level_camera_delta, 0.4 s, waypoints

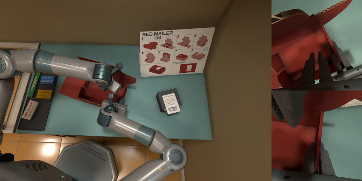R -86 917 283, 20 79 58, 96 -3 -29, 10. L -132 807 309, 0 99 14, 80 9 -60, 9. Base. Camera 1759, 0 94 35, 100 0 0

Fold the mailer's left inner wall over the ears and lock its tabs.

R503505500499501498498 L557544488499463497491 B500500500
